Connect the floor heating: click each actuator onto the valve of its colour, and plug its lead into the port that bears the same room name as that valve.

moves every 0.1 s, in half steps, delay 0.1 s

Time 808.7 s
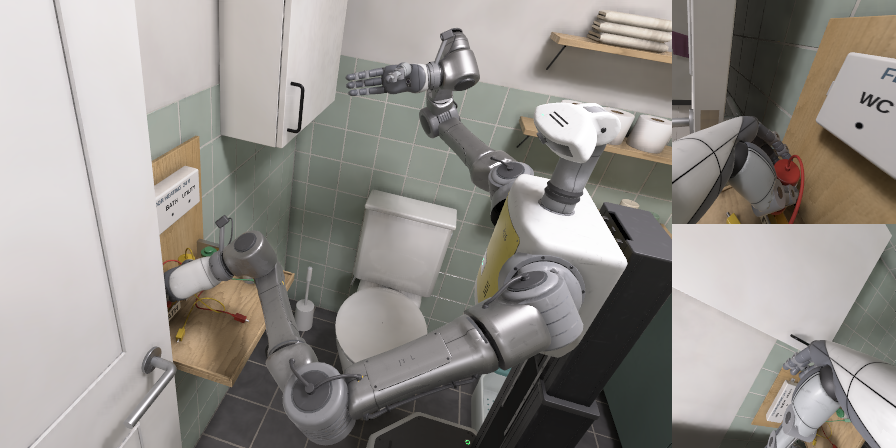C530 R525551505425505435440534572104t509490633i525612635m507613635r489613631e596591583 L420658436436561546559501581031t514475634i526428635m505426635r489454560e510646359

L503516500t504459484
L501520498t504459484
L501522498t504459484
L503528500t503459483
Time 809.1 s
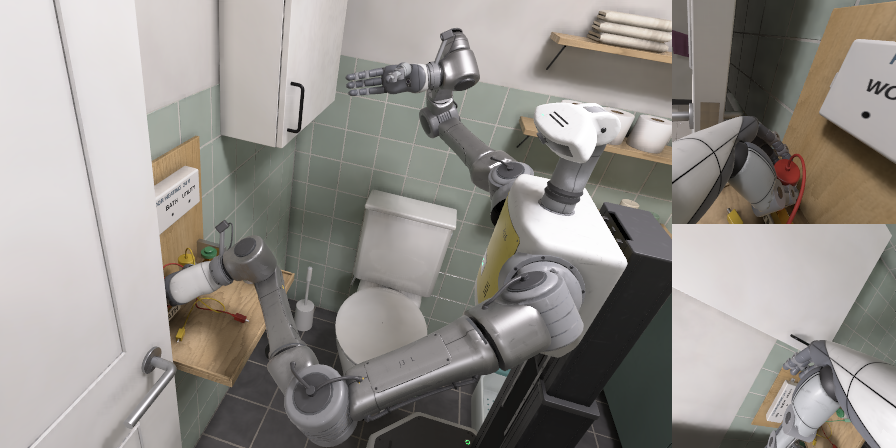C530 R525551505425505435440534572104t509490633i525612635m507613635r489613631e596591583 L420662436436561546559501581031t514475634i526428635m505426635r489454560e511648360

L503534500t503459483m501521491e505510504
L501540498t505459483
L503542497t505459484
L503542497501500496500t505460484
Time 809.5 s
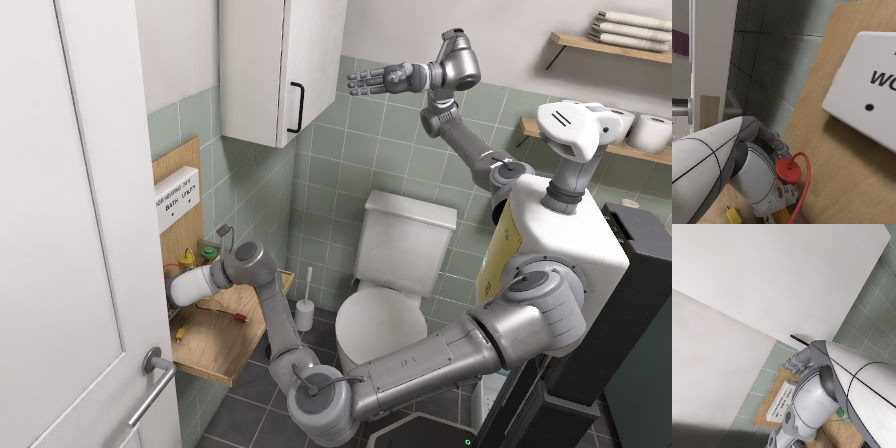C530 R526551505425505435440534572104t509490633i525612635m507613635r489613631e596592583 L420663437435560546559501581031t515474634i527427635m507425634r489454560e512649360

Lt504460484
Lt504460484
Lt504460484
Lt504460484
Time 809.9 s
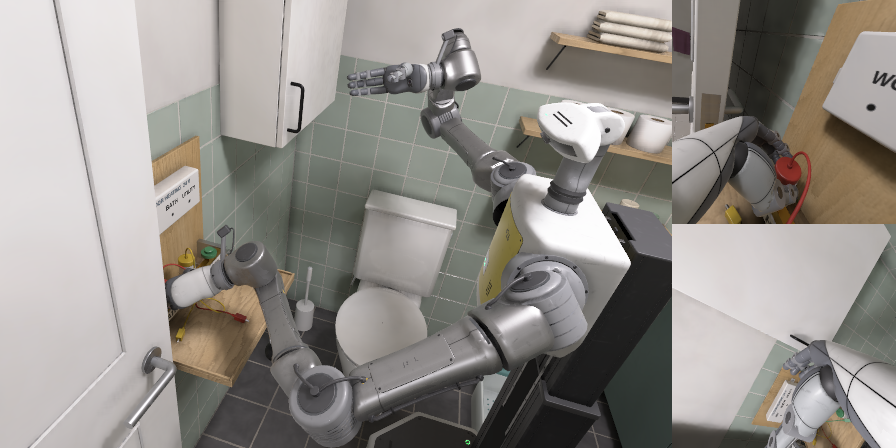C530 R526551505425505435440534572104t509490633i525612635m507613635r489613631e596592583 L420664437434559547559501581031t515473633i527427635m508425634r489454560e512650360

L501534496t504460484
L501526496t504460484
L501514496t504460484
L503502497t504460484
L503496497t504460484
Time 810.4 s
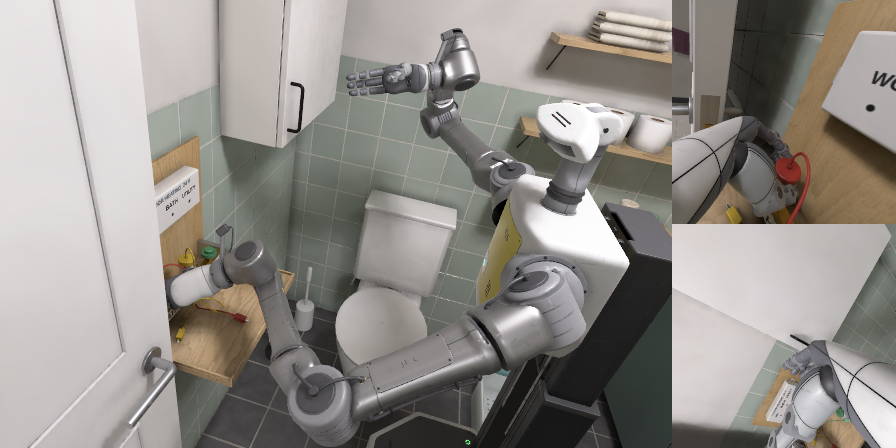C530 R525551505425505435440534572104t509490633i525612635m507613635r489613631e596592583 L420663437436561546559500581031t515474634i527428635m508425634r489454560e512649360

L504490495t505460484
Lt505459483
Lt505459483
Lt505459483
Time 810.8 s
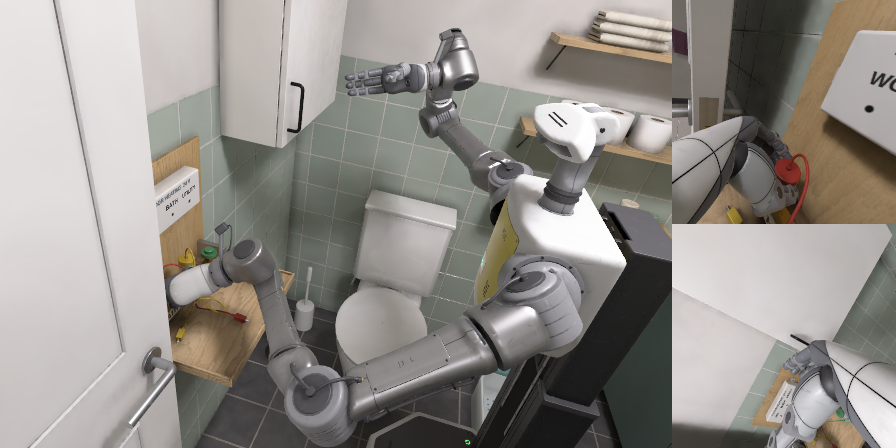C530 R525551505425505435440534572104t509490633i525612635m507613635r489613631e596592583 L420663437436561546559500581031t515474634i527428635m507426634r489454560e511649360

Lt505459483
Lt505459483
Lt505459483
Lt503468489i497515495m499516494
Lt501489498i499505499m500506499
L504494498t500501500i500499500m501500500
L504496498m500499500
Li500499500
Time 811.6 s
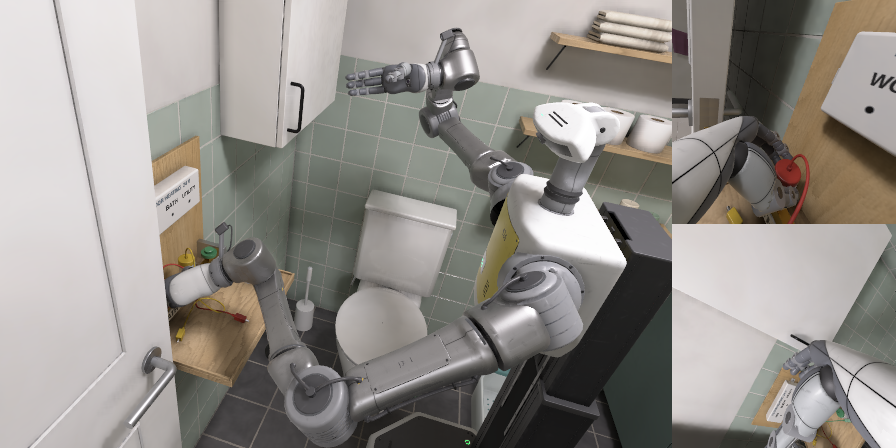C530 R525551505425505435440534572104t509490633i525612635m507613635r489613631e596591583 L420663437436561546559500581035t514477634i527426636m507424635r489454560e512649360

L503498497500500500500t500500499m500499500
L503500497t500502500i500498500m500498500
L507498495t499506500i500493500m500493500r500501503e498494496
L512492492t499508500i499490500m500490500r500502506
L517480485t499508500i499489500m500489500r500503507
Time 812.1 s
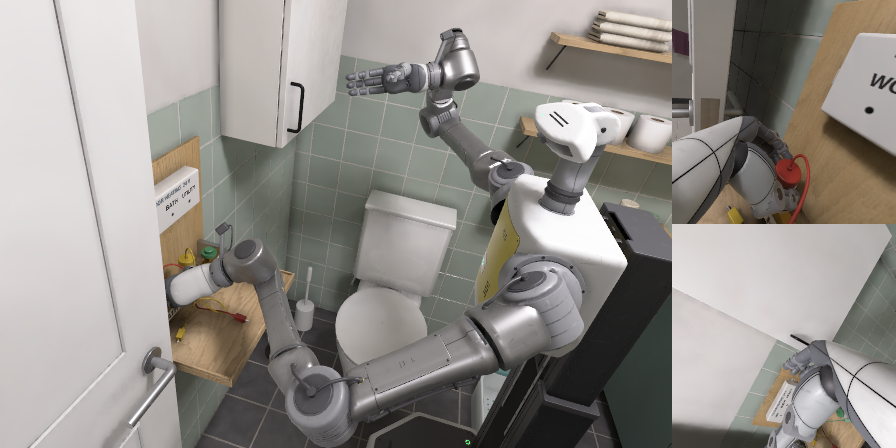C530 R525551505425505435440534572104t509490633i525612635m507613635r489613631e596591583 L421663436436561546559500581040t514479634i527423636m507421635r489454561e511649359

L527472483t499508500i499490500m500489500r500502507
L544466487500502500500t499508500i500490500m500490500r500501505
L560468499500506500500m500494500e505498478
L579478523500510500500m500498500r500500502e506506489
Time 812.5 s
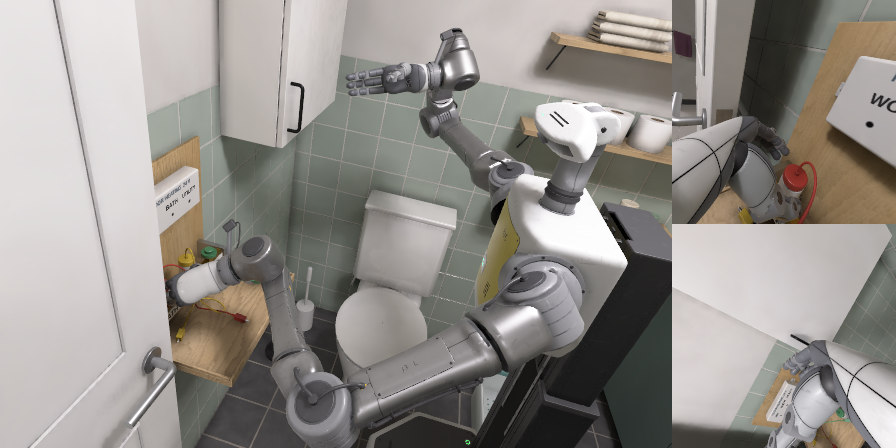C530 R525551505425505434440534572104t509490633i525612635m507613635r489613631e596591583 L426658434436561547559500581064t512489634i526410636m507407635r489457569e512648355

L595494548500514500500t500501500m500501500e508516506
L600508567500518500500e508526522
L597518578500520500500e508530532
L591528585500522500500e507532542
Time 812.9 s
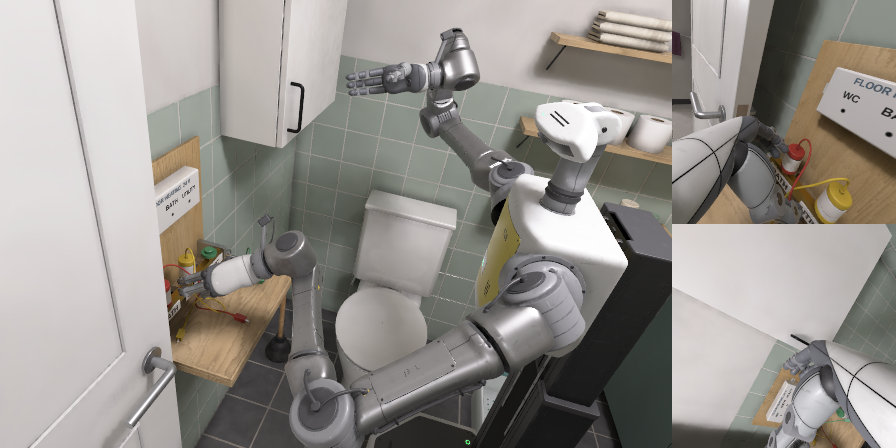C530 R525551505425505434440534572104t509490633i525612635m507613635r489613631e596591583 L444656442441561552566500575070t512492634i526406636m507405635r489457571e514651355

L586536592501522498500e508532550
L578544598501522498500e511532557
L566548599500522500500e511528560
L548548584500518500500e508522550
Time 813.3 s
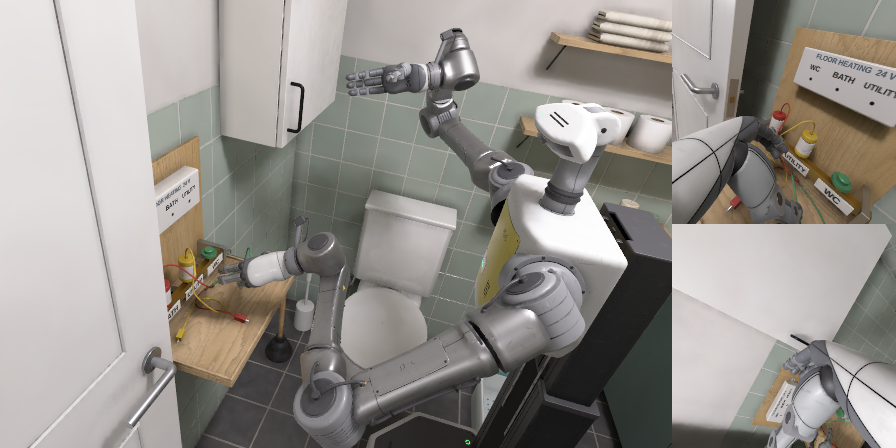C530 R525551505425505435440534572104t509490633i525612635m507613635r489613631e596591583 L462663462449561561577500564070t512492634i526406636m507406635r489457571e516657365

L528540561501514498500
L509526533
L503514512
L500506500
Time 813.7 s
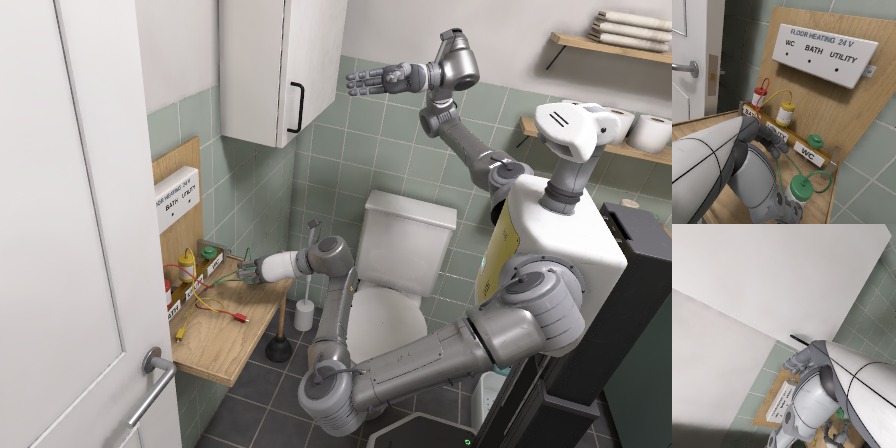C530 R525551505425505435440534572104t509490633i525612635m507613635r489613631e596591583 L469672476455561565582500557070t512492634i526406636m507406635r489457571e517661373

hold
hold
hold
hold
hold
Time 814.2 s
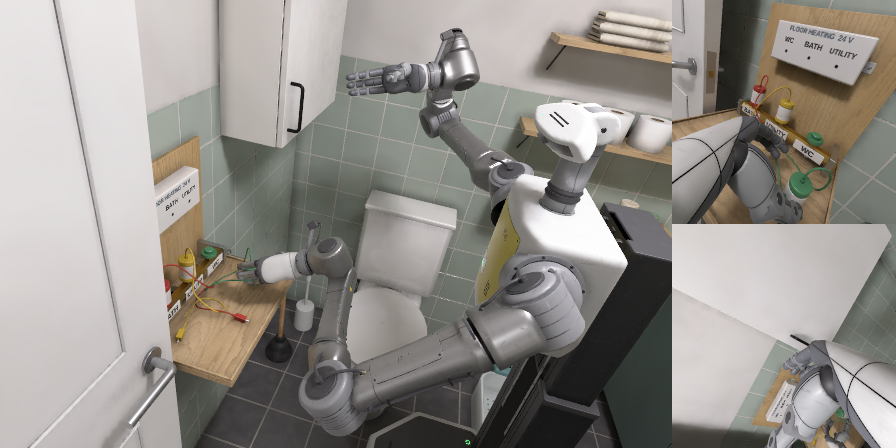C530 R525551505425505435440534572104t509490633i525612635m507613635r489613631e596592583 L469673477456561565583500556070t512492634i526406636m507406635r489457571e518662374

L499504502t501496500i500502500m500504500
L494512508t501495500i500504500m500505500
L489524517499502502500t501495500m500505500
L484530523t501495500i500504500m500505500
L483530525t501496500i500504500m500505500e500500523
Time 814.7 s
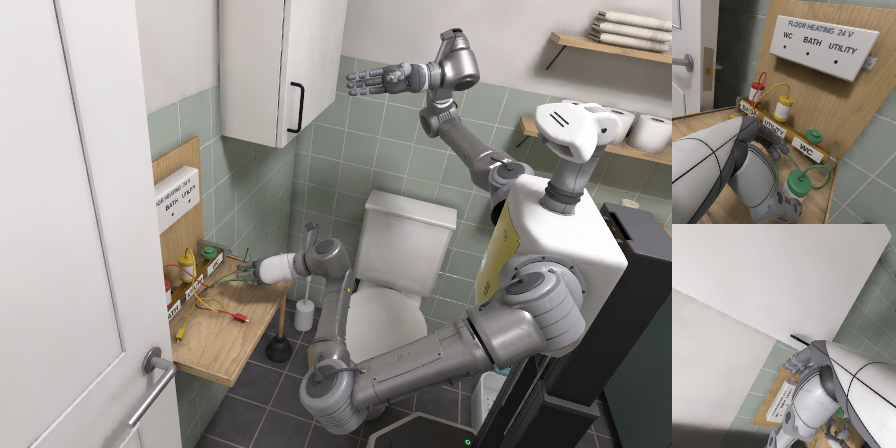C530 R525551505425505435440534572104t509490633i525612635m507613635r489613631e596592583 L467676479456562565583500556061t512487634i526410636m507411635r489457571e518663376

L484524523t501496500i500505500m500505500e498496524
L489516517t501496500i500505500m500505500
L495510509t501496500i500505500m500505500
L499504502i500506500m500505500
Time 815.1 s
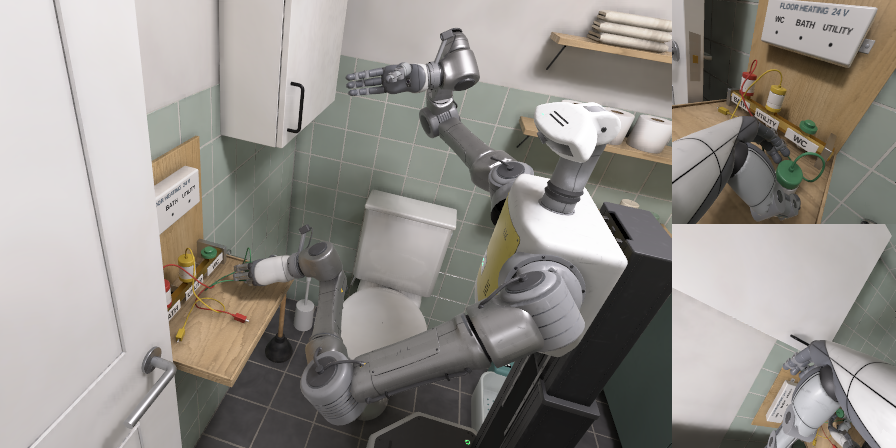C530 R525551505425505435440534572104t509490633i525612635m507613635r489613631e596591583 L464681484456561565583500556052t513483634i526415636m507416635r489457571e518662380

Lt501497500i500506499m500505500
Lt500497501i500506500m500505500
Lt501497500i500506500m500505500
Lt501496500m500505500
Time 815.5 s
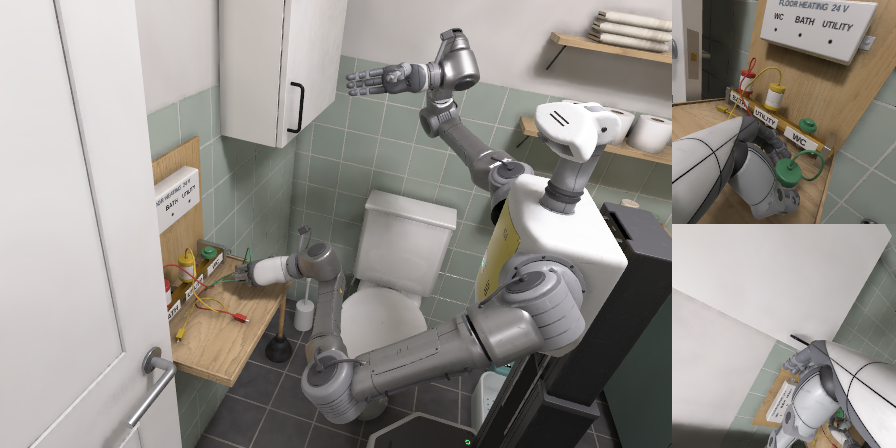C530 R525551505425505435440534572104t509490633i525612635m507613635r489613631e596591583 L463682484456561565583500556041t514479634i526422635m507422635r489457571e519663380

Lt501495500i500506500m500505500
Lt500501500i500506500m499500500
Li500503500
L501496498t502482497i498509498m499509497r500499499
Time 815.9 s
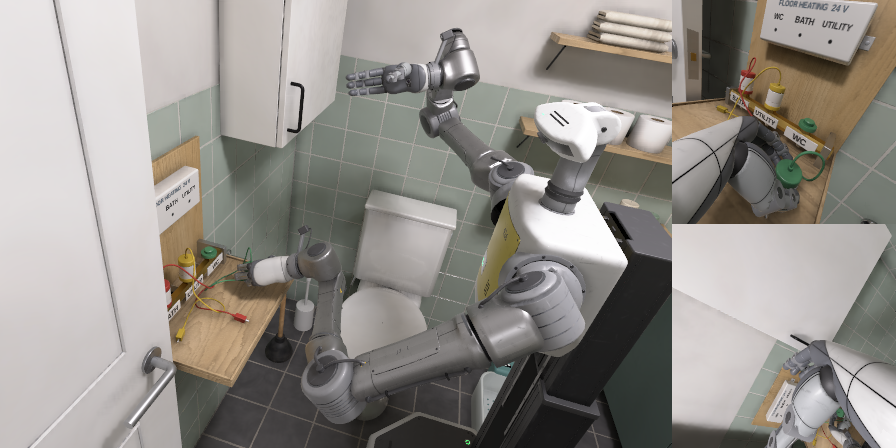C530 R525551505425505435440534572104t509490633i525612635m507613635r489613631e596591583 L463682484456561565583500556036t514478634i526427636m507425636r489457571e519663380

L501484498t503466491i497515495m500517494r500500497
L501468498t503469492m500515495
L497444497t503469491m500515495r500500497e482476506
L488424498t503467489i498516495m499516494r500500497e474464507
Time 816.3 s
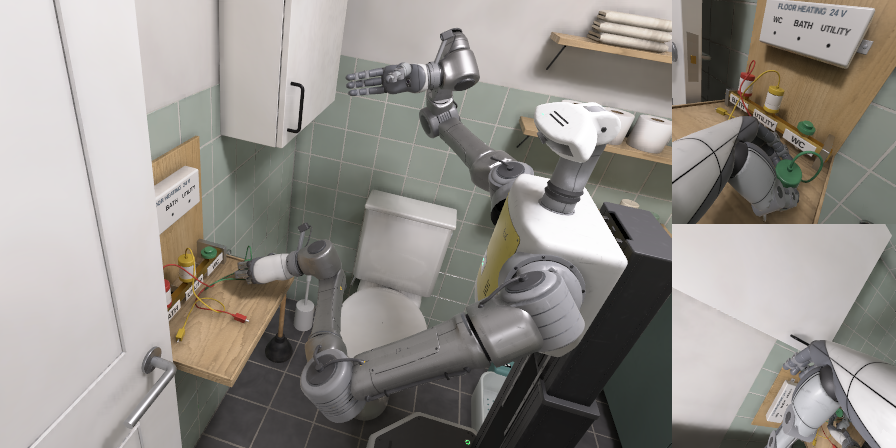C530 R525551505425505435440534572104t509490633i525612635m507613635r489613631e596591583 L463679485456561566583500556032t514477634i525429636m507427635r489457569e518662380

L466414501t504463487i498518494m499518493r500500497e467452512
L439418502t505459485i498520493m499520492r500500497e468446515
L411430506t505456483i497522492m499522491r500499497e467442519
L397446507t505456482r500499497e471446523
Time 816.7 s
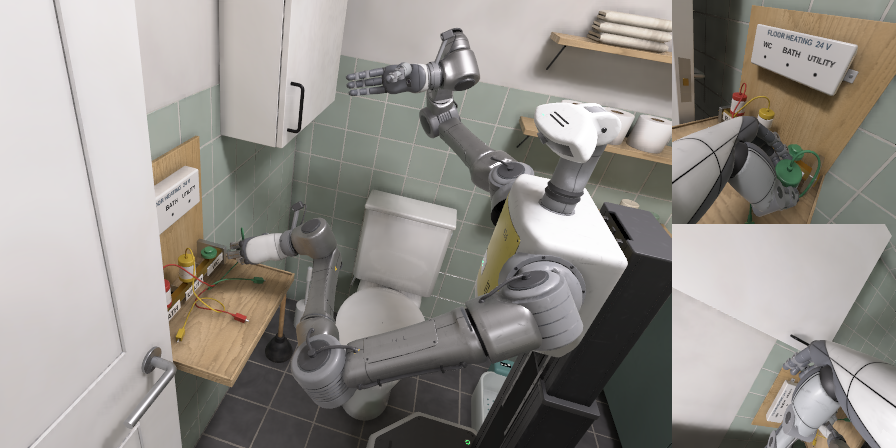C530 R525551505425505435440534572104t509490633i525612635m507613635r489613631e596591583 L456663485456561565583500556032t514476634i526429636m506427635r489457565e512653382

L407470505t505456482r500499497e480460522
L429492502t505456482e489476520
L460504499t505457482r500499498
L487506497t505457482
